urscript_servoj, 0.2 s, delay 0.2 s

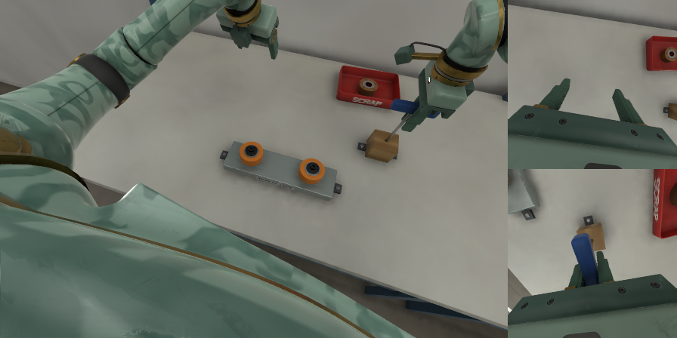R joints 95 19 -93 68 -125 106 96, 576 -124 966, -1 -3 -100, 99 17 -2, 18. L joints 60 40 -39 106 87 -123 -96, 574 263 1023, 48 3 -88, 4 -100 -1, 79. Torso joints 331. Base. Camera 126 31 1348, 41 22 -88, 47 -88 0
servoj([1.6512, 0.3337, -1.6150, 1.1946, -2.1896, 1.8579, 1.6718]) # right
rq_move(214) # right
servoj([1.0393, 0.6926, -0.6740, 1.8499, 1.5185, -2.1491, -1.6709]) # left
rq_move(71) # left
set_torso([0.331])
set_base([0.000, 0.000, 0.0000])

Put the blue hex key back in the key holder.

servoj([1.6084, 0.3278, -1.6162, 1.1813, -2.2015, 1.8171, 1.6869]) # right
rq_move(255) # right
set_base([0.000, 0.000, -0.0006])
